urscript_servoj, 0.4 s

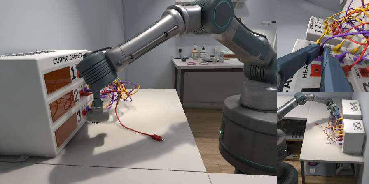R joints -55 57 60 -76 93 30, 618 416 194, 70 -69 -18, -10 16 -98, 9. Torso joints 38. Base. Camera 164 904 314, 45 -84 -30, -88 -47 -3
servoj([-0.9569, 0.9905, 1.0392, -1.3341, 1.6311, 0.5240])
rq_move(228)
set_torso([0.038])
set_base([0.000, 0.000, 0.0000])

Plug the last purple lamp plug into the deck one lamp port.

servoj([-0.9501, 1.0039, 1.0104, -1.3375, 1.6289, 0.5065])
rq_move(255)
